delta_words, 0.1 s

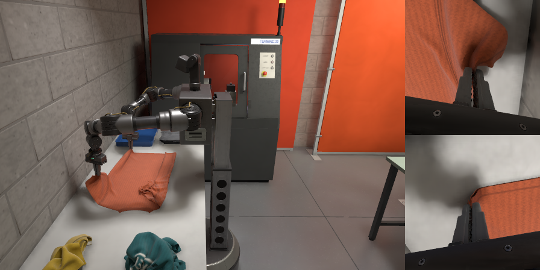R -527 878 1834, -7 100 0, 100 7 0, 2. L -601 823 1371, -4 100 0, -95 -3 32, 5. Base. Camera 934, 0 39 92, 100 -1 0

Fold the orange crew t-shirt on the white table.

R right 14 up 10 near 1 tipleft 2 close 2 L right 31 up 24 ccw 3 open 2 B500500500
